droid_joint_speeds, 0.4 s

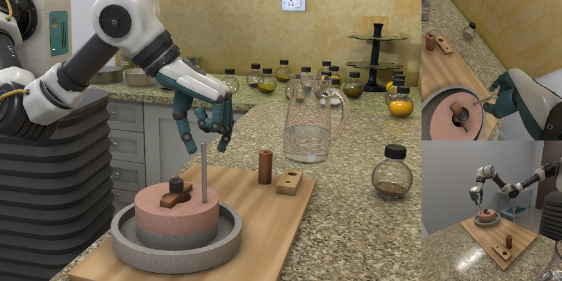R joints 50 39 84 48 -94 -15, 585 -447 185, 5 1 -100, 96 27 5, 17, tips 15 25 125, 16 70 126, 6 44 73, -10 41 64, -21 39 58. Torso joints 314. Base. Camera 750 -1111 404, -22 93 -30, 97 24 1

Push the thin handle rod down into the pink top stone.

[0.09, 0.06, 0.07, 0.05, -0.20, 0.06, 0.73, 0.000, 0.000, 0.000, 0.000, 0.000, 0.000, 0.000, 0.000, 0.003, 0.000, -0.001, 0.002, 0.000, 0.000, 0.000, 0.000, 0.000, 0.000, 0.000]
